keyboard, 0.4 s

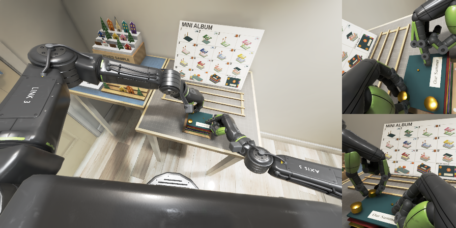R 164 484 274, -61 66 44, 25 -37 90, 0, tips 21 44 80, 17 48 125, 6 44 74, -10 40 66, -22 39 60. L 97 474 332, -1 100 0, -91 -1 -41, 13, tips 17 -32 124, 24 -61 125, 6 -60 124, -10 -40 59, -21 -40 53. Base. Head 5 57. Camera 548, 0 83 55, 100 0 0

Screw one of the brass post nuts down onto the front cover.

L> d1 w1 e27 x13 thumb -1 -1 1 index 0 1 0 ring 0 -1 -1 little 0 -1 -1
